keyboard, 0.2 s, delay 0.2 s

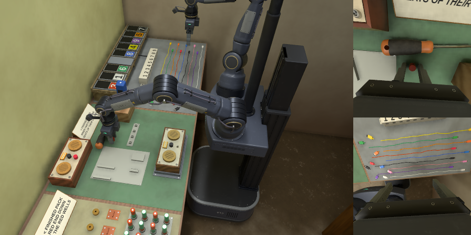R 87 798 1381, 0 100 0, 17 0 99, 110. L -297 1053 857, 0 100 0, 15 0 99, 32. Base. Camera 1890, 1 72 69, 100 -2 0

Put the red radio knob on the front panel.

L> x31
